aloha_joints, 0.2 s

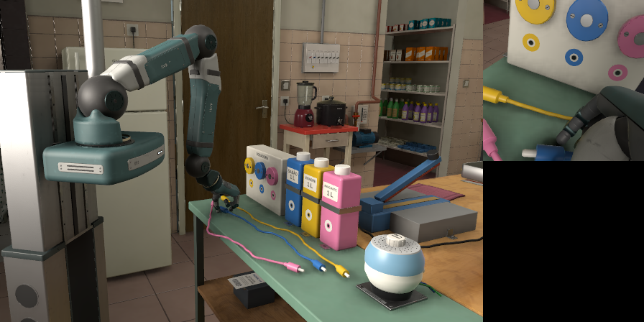R joints -59 58 130 -52 37, 260 393 15, -21 35 -91, 86 51 0, 16, tips 15 25 124, 15 69 125, 6 44 74. Torso joints 787. Base. Camera 605 -914 488, -21 95 -22, 98 22 1
[-1.027, 1.020, 2.270, -0.901, 0.639, 0.17, 0.015, 0.025, 0.124, 0.015, 0.069, 0.125, 0.006, 0.044, 0.074, 0.787, 0.000, 0.000, 0.000]

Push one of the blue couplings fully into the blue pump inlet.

[-1.031, 1.029, 2.263, -0.902, 0.641, 0.17, 0.015, 0.025, 0.124, 0.015, 0.069, 0.125, 0.006, 0.043, 0.075, 0.787, 0.000, 0.000, 0.000]
